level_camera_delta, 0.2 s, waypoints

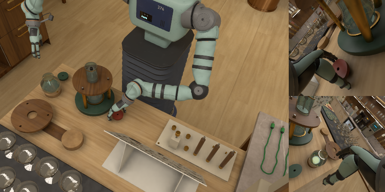R -448 883 937, 0 100 0, 3 0 -100, 75, tips 13 -4 104, 18 83 106, 3 83 105. L -53 1098 719, 0 100 0, 85 0 52, 76, tips 13 5 105, 17 -83 106, 4 -84 105. Base. Camera 1115, 6 79 61, 100 -8 0

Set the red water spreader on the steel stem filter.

R500501500500500500501t500500500m500500500 L500500500500500500491t500496500i500504500m500505500 B500500500
